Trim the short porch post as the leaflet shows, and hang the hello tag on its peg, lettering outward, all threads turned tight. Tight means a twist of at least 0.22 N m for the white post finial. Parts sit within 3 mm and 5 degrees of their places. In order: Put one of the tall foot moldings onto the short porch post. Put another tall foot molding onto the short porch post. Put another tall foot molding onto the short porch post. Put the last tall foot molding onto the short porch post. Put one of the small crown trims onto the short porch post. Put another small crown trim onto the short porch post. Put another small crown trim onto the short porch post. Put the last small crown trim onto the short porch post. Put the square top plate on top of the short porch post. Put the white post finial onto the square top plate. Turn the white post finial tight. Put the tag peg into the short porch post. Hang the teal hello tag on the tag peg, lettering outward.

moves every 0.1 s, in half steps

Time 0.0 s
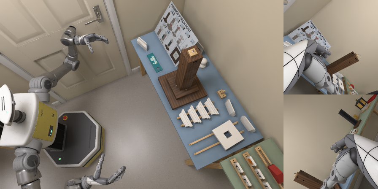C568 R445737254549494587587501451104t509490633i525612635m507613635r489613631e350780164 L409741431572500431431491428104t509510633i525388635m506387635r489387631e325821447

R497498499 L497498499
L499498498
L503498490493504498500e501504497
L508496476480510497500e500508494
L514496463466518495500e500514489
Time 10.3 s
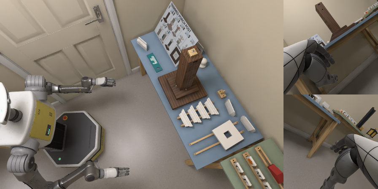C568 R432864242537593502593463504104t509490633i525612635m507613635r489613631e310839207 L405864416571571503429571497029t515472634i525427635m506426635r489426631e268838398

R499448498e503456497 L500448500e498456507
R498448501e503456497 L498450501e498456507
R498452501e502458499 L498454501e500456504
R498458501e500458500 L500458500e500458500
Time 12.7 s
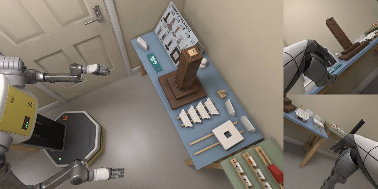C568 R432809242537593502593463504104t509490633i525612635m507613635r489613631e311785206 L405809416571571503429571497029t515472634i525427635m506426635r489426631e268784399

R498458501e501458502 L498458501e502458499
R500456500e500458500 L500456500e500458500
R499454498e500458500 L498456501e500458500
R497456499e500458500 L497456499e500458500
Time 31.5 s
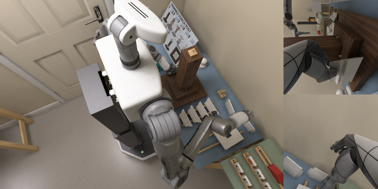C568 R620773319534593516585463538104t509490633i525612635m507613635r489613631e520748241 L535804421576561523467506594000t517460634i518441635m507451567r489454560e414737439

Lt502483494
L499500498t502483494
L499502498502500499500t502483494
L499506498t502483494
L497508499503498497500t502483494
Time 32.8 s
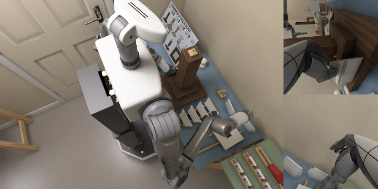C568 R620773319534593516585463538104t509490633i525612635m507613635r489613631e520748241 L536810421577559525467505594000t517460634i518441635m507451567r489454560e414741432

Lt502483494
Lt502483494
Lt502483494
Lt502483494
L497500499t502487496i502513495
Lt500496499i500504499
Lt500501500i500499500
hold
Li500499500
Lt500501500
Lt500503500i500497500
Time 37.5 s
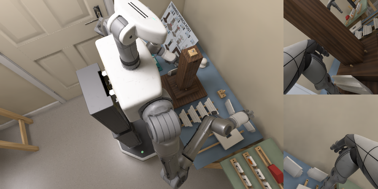C568 R620773319534593516585463538104t509490633i525612635m507613635r489613631e520748241 L536797422545589494424542549074t509510633i516388634m507453580r489456571e419728454

L503498503467480514500
L504498505466478517500
L505498507462478518500
L505498507459476517500
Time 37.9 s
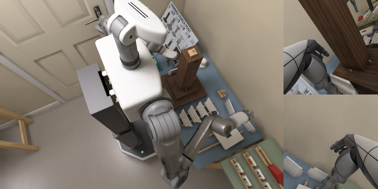C568 R620773319534593516585463538104t509490633i525612635m507613635r489613631e520748241 L537797422536590476413542525074t509510633i516388634m507453580r489456571e421726457

L504498505458474520500
L504498505458474520500
L504498505458476520500
L502500506460476519500
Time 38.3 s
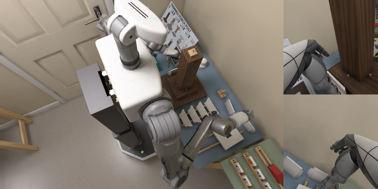C568 R620773319534593516585463538104t509490633i525612635m507613635r489613631e520748241 L538797423530584454405531496074t509510633i516388634m507453580r489456571e423725459

L502500506458474520500
L502500506458474520500
L504502505458474520500
L504502505458474520500
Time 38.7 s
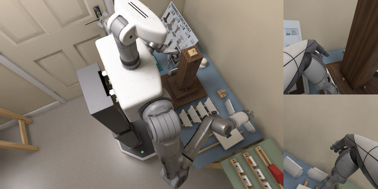C568 R620773319534593516585463538104t509490633i525612635m507613635r489613631e520748241 L539797424529570435405512471074t509510633i516388634m507453580r489456571e425724460

L501502504463478516500
L499500503474484512500
L500498500488492507500
hold
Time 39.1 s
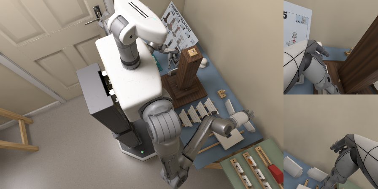C568 R620773319534593516585463538104t509490633i525612635m507613635r489613631e520748241 L539797424531559425409496459074t509510633i516388634m507453580r489456571e426724461

L499498498500500500500
hold
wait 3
L499508498
L499518498
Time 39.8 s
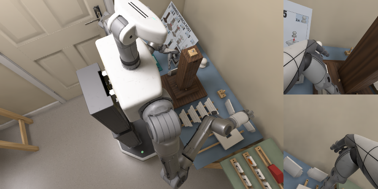C568 R620773319534593516585463538104t509490633i525612635m507613635r489613631e520748241 L539798424531559425409496459074t509510633i516388634m507453580r489456571e426724461

L499530498
L499538498502500499500
L498542501
L497536499
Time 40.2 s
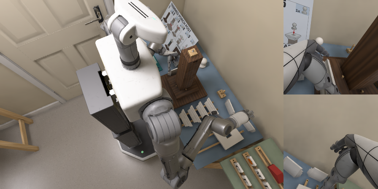C568 R620773319534593516585463538104t509490633i525612635m507613635r489613631e520748241 L539806424531559425409496459074t509510633i516388634m507453580r489456571e428728458

L498526501
L499514498
L499506498
hold
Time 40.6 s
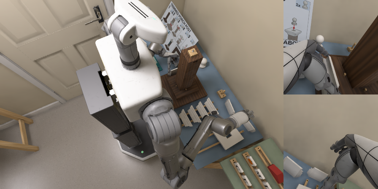C568 R620773319534593516585463538104t509490633i525612635m507613635r489613631e520748241 L539809424531559426409496459074t509510633i516388634m507453580r489456571e430730457

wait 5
Lt501495501i500506501
Lt501494501
Lt500493502i500507502m500500499r500500499
Lt500494502m500500497r500500497
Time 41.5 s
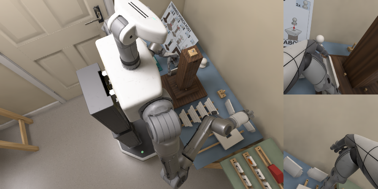C568 R620773319534593516585463538104t509490633i525612635m507613635r489613631e520748241 L539809424531559426409496459071t509508633i516390635m507453580r489456571e429730457

Lt500494502m500500496
Lt500494501r500500497
Lt500494501m500500497r500499497
hold
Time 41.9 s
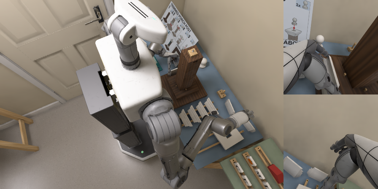C568 R620773319534593516585463538104t509490633i525612635m507613635r489613631e520748241 L539809424531559426409496459070t509508633i516391635m507453576r489456567e429730457

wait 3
L499498498
hold
hold
L499498498
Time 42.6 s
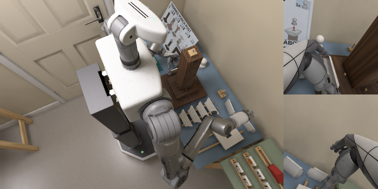C568 R620773319534593516585463538104t509490633i525612635m507613635r489613631e520748241 L539809424531559426409496459070t509508633i516391635m507453574r489455565e429730457

L499490498t500490502i500510502m500500499
L499480498t500485503i500515503m500500497r500500498
L499464498t500485503m500500497r500499497
L499448498t500485503m500500497
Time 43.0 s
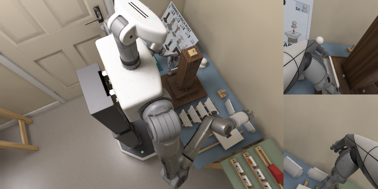C568 R620773319534593516585463538104t509490633i525612635m507613635r489613631e520748241 L539805424531559426409496459069t509508634i516392635m507453572r489455564e428729458

L503434490t500485503m500500497r500499497
L506426481t500485503m500499497
L510424469497500499500t500485503r500499498
L512434462t500485503
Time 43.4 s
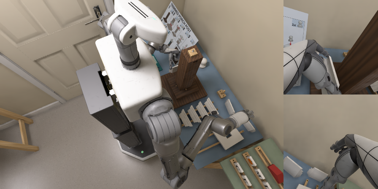C568 R620773319534593516585463538104t509490633i525612635m507613635r489613631e520748241 L541791420531559426409496458070t509507634i516391635m507452568r489454561e424724461

L512462462497498499500t500485503i500515503
L513492465t500486503
L511522471t500486502
L508538476t500485503
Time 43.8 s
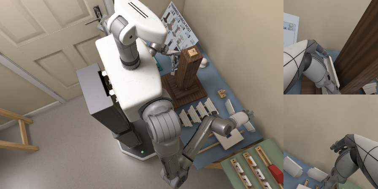C568 R620773319534593516585463538104t509490633i525612635m507613635r489613631e520748241 L543788413532558425410496458070t509508634i516392635m507452568r489453560e425728457

L506536481t500485503i500514503
L503526486t500485503
L502514493t500485503
Lt499485503
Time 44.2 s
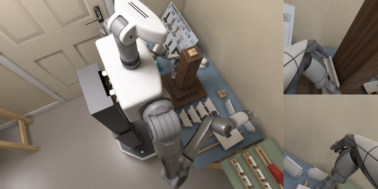C568 R620773319534593516585463538104t509490633i525612635m507613635r489613631e520748241 L545794410532558425409496458070t509508634i516391635m507452568r489453560e426732453

Lt499485503
Lt499485503
Lt499485503
Lt499485503
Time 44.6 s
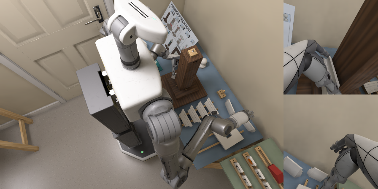C568 R620773319534593516585463538104t509490633i525612635m507613635r489613631e520748241 L545794410532558425410496458070t509508634i516391635m507452568r489453560e426732453

Lt499485503
L499500496502502499500t499485503
L500504494t499485503
L502506493t499485503
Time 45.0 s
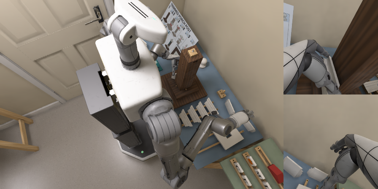C568 R620773319534593516585463538104t509490633i525612635m507613635r489613631e520748241 L545795409532558425409496458070t509508634i516391635m507452568r489453560e427732453

L502506493t499485503
L502506493501500502500t499485503
L500508494t499485503
L499508496t499485503
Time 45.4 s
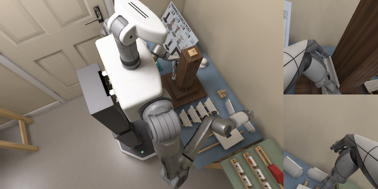C568 R620773319534593516585463538104t509490633i525612635m507613635r489613631e520748241 L545797409531559425409496458070t509508634i516391635m507452568r489453560e428734452

L497510499t499485503
L497510499t499485503
L499508498t499485503
L499506498t499485503
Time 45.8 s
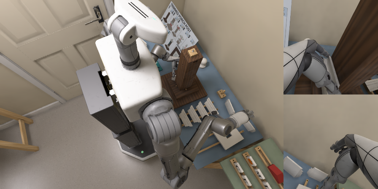C568 R620773319534593516585463538104t509490633i525612635m507613635r489613631e520748241 L545799408531559425409496458070t509508634i516391635m507452568r489453560e428734451

Lt499485503
Lt499485503
Lt499485503
Lt499485503
Lt499485503
L499500498t500493502i500507502
Lt500499500i499500500
L498496501t500499500i500499500
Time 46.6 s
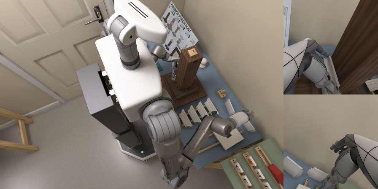C568 R620773319534593516585463538104t509490633i525612635m507613635r489613631e520748241 L545800408531559426409496458071t509509633i516391635m507452568r489453560e428735451

L496492506t500499500
L492480514
L490466521
L488454526i500498499m500501502r500501502
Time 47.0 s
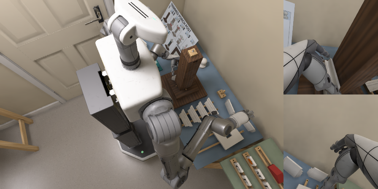C568 R620773319534593516585463538104t509490633i525612635m507613635r489613631e520748241 L544796411531559426409496458070t509508633i516391635m507452568r489453560e427732454

L487448528t500501500i500497499m500501506r500502506
L488452526t500502500m500502508r500503507
L492460518m500501508r500502507
L493474511i500497499m500500506r500501505
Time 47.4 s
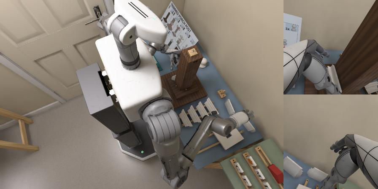C568 R620773319534593516585463538104t509490633i525612635m507613635r489613631e520748241 L542786417531559426409495458071t509510633i516391635m507454576r489456568e424724461

Li500497499
Lr500500502
L499498498
hold
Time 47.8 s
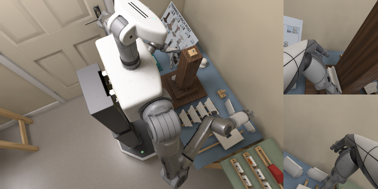C568 R620773319534593516585463538104t509490633i525612635m507613635r489613631e520748241 L542785417531559426409496458072t509510633i516389635m507453580r489457571e424723461

L492500507506504498500
L478504521518508496500
L461508540530512493500
L446512556541516491500
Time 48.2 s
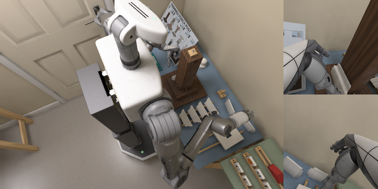C568 R620773319534593516585463538104t509490633i525612635m507613635r489613631e520748241 L536787424529569434407505465072t509510633i516389635m507453580r489457571e421719463

L436514564549520488500
L433516567551522488500
L433516567551522488500
L434518565552522490500
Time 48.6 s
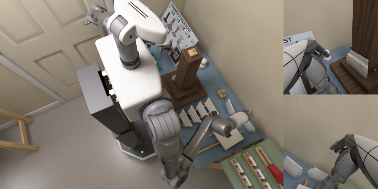C568 R620773319534593516585463538104t509490633i525612635m507613635r489613631e520748241 L522791440527587459404523485072t509510633i516389635m507453580r489457571e411711463

L432518565553522489500
L432518565553522487500e444500459
L430520566551522488500e445508450
L430522566552520490500
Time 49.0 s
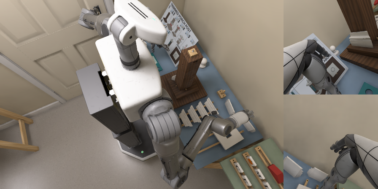C568 R620773319534593516585463538104t509490633i525612635m507613635r489613631e520748241 L508795456531595490406532512072t509510633i516389635m507453580r489457571e399710455

L432522565552520490500
L432524565552520490500
L430524566553522489500
L430524566553522489500
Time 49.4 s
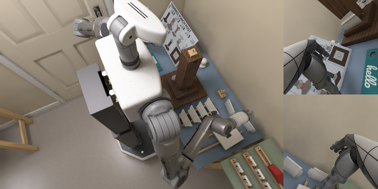C568 R620773319534593516585463538104t509490633i525612635m507613635r489613631e520748241 L494800471540589521413530540072t509510633i516389635m507453580r489457571e391714442

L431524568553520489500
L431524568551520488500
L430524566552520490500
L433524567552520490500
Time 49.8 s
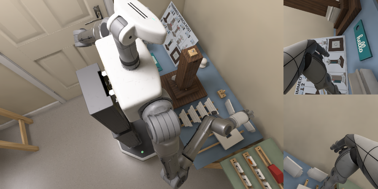C568 R620773319534593516585463538104t509490633i525612635m507613635r489613631e520748241 L480805487553572544424518562072t509510633i516389635m507453580r489457571e389722430

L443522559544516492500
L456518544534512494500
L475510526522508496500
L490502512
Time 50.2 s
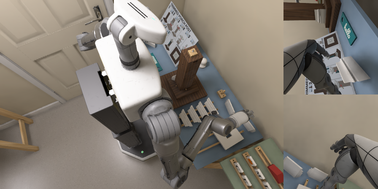C568 R620773319534593515585463538104t509490633i525612635m507613635r489613631e520748241 L472808496561559554430507571072t509510633i516389635m507453580r489457571e393728428

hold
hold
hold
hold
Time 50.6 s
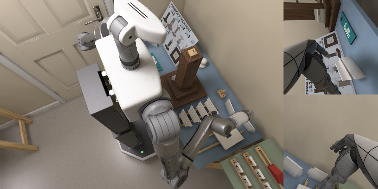C568 R620773319534593516585463538104t509490633i525612635m507613635r489613631e520748241 L472807496560559554430507571072t509510633i516389635m507453580r489457571e393728428

L521498505502494499500
L545498511502486499500
L570498517500478500500
L582496519501474502500
